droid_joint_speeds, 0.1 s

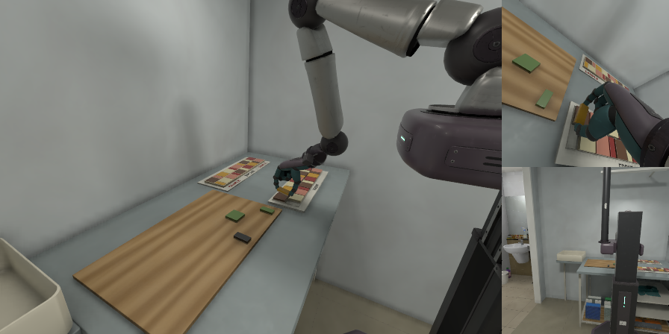R joints 10 71 -16 121 -18 -60 16, 439 -139 869, 14 -3 -99, 98 -16 14, 27, tips 15 18 124, 15 74 125, 6 45 63, -10 43 56, -22 41 51. Torso joints 861. Base. Camera 211 548 1212, 44 -83 -35, -88 -48 2

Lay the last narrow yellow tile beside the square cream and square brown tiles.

[0.18, 0.23, -0.15, -0.08, -0.43, -0.30, -0.11, 0.88, 0.000, 0.000, 0.000, 0.000, 0.000, 0.000, 0.000, 0.000, 0.000, 0.000, 0.000, 0.000, 0.000, 0.000, 0.000, 0.000, 0.000, 0.000, 0.00]
